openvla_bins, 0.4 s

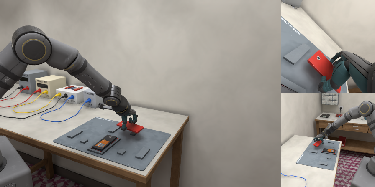R -47 150 927, 3 94 35, 58 -30 76, 29, tips 13 11 91, 13 69 91, 5 38 53. Base. Camera 447, 2 -96 -28

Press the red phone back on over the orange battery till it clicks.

99 133 104 131 228 153 46 128 128 128 128 128 128 128 128 128 128 128 128
